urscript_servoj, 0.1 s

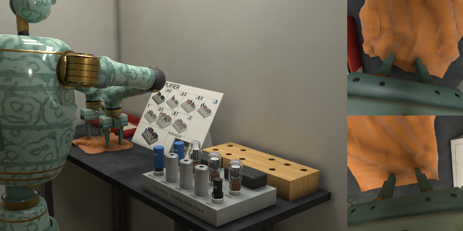R joints 86 22 -105 92 102 -85 42, 471 -84 24, 1 0 -100, 83 -56 1, 46. L joints 89 12 -107 69 112 -82 -38, 542 65 27, 0 -1 -100, -87 50 -1, 46. Torso joints 317. Base. Camera -1175 -1176 624, 87 43 -24, 44 -90 0
servoj([1.5088, 0.3921, -1.8305, 1.6053, 1.7819, -1.4749, 0.7252]) # right
rq_move(148) # right
servoj([1.5460, 0.2133, -1.8620, 1.2008, 1.9476, -1.4240, -0.6712]) # left
rq_move(148) # left
set_torso([0.317])
set_base([0.000, 0.000, 0.0000])

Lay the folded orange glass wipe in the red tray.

servoj([1.4863, 0.3884, -1.8337, 1.5893, 1.7570, -1.4579, 0.7135]) # right
servoj([1.5188, 0.2024, -1.8622, 1.1713, 1.9259, -1.4053, -0.6889]) # left
set_base([0.000, 0.000, -0.0002])
